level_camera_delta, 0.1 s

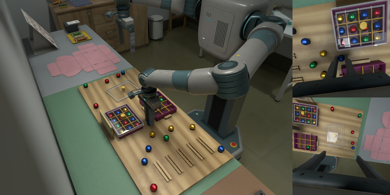R -127 525 1090, 0 100 0, -52 0 85, 128. L -5 750 714, 0 100 0, -53 0 85, 27. Base. Camera 791, -2 64 77, 100 3 0

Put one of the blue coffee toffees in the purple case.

R500500500 L499478501500500500495 B500500500
